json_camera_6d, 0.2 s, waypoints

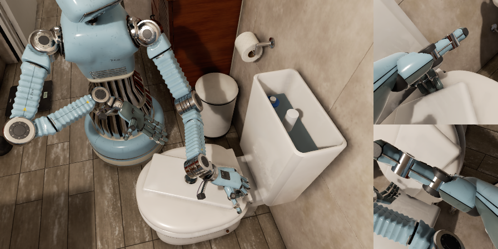R -109 -6 1094, 91 -9 -40, 36 62 70, 108, tips 123 35 39, 30 204 87, 4 217 92, -19 206 87, -43 176 76. L 169 271 1100, -14 62 78, -99 -4 -15, 11, tips 112 -93 55, 26 -117 128, 7 -123 127, -11 -127 122, -30 -152 106. Camera 1083, 1 -61 -80
{"right": {"position": [-0.109, -0.006, 1.094], "rotation": [-0.183, 0.781, -0.598, 0.362, 0.619, 0.697], "gripper": 0.108, "thumb": [0.123, 0.035, 0.039], "index": [0.030, 0.204, 0.087], "middle": [0.004, 0.217, 0.092], "ring": [-0.019, 0.206, 0.087], "little": [-0.043, 0.176, 0.076]}, "left": {"position": [0.169, 0.271, 1.100], "rotation": [0.063, 0.787, -0.614, -0.988, -0.036, -0.147], "gripper": 0.011, "thumb": [0.112, -0.093, 0.055], "index": [0.026, -0.117, 0.128], "middle": [0.007, -0.123, 0.127], "ring": [-0.011, -0.127, 0.122], "little": [-0.030, -0.152, 0.106]}}

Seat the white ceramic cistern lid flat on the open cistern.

{"right": {"position": [-0.110, -0.007, 1.094], "rotation": [-0.183, 0.781, -0.598, 0.363, 0.619, 0.697], "gripper": 0.108, "thumb": [0.123, 0.034, 0.039], "index": [0.030, 0.204, 0.087], "middle": [0.004, 0.218, 0.092], "ring": [-0.019, 0.206, 0.087], "little": [-0.043, 0.176, 0.076]}, "left": {"position": [0.154, 0.271, 1.099], "rotation": [0.063, 0.793, -0.606, -0.984, -0.051, -0.169], "gripper": 0.000, "thumb": [0.112, -0.093, 0.055], "index": [0.024, -0.105, 0.126], "middle": [0.006, -0.111, 0.126], "ring": [-0.012, -0.121, 0.124], "little": [-0.028, -0.154, 0.104]}}
